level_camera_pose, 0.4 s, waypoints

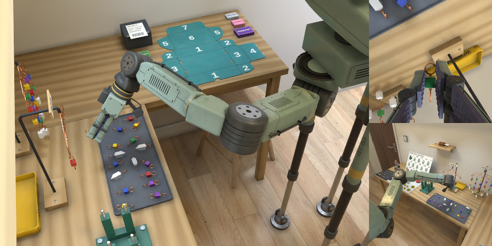R -296 824 794, -57 78 -28, -1 -34 -94, 13. Base. Camera 983, -3 71 71, 100 4 0
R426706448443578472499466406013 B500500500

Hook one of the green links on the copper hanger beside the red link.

R427693430414541471531498405009
